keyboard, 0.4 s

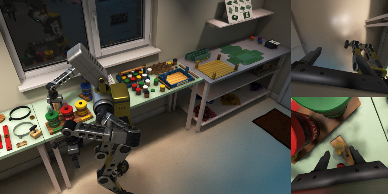R -700 1231 1405, 0 100 0, -99 0 -14, 62. L -338 972 732, 0 100 0, -24 0 97, 110. Base. Camera 1307, 1 62 79, 100 -1 0

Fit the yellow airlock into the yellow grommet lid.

R> f13
